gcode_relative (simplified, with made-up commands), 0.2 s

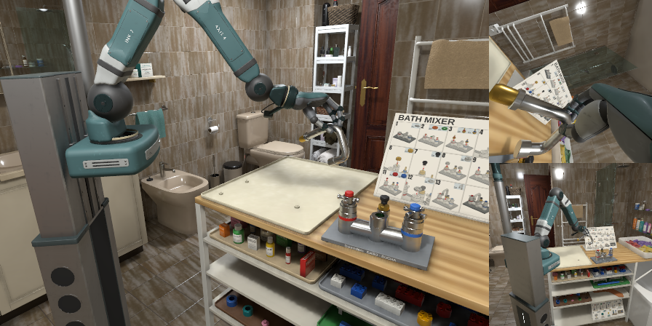R 669 -37 1157, 55 -34 -76, 82 36 44, 14, tips 15 32 124, 24 60 125, 6 61 125. Base. Camera 358 -923 1359, 6 95 -31, 100 -8 -4

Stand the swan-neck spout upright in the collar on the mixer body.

G91 G1 X-12.7 Y29.7 Z-8.2 A5.0 B4.5 C0.6 S0.5
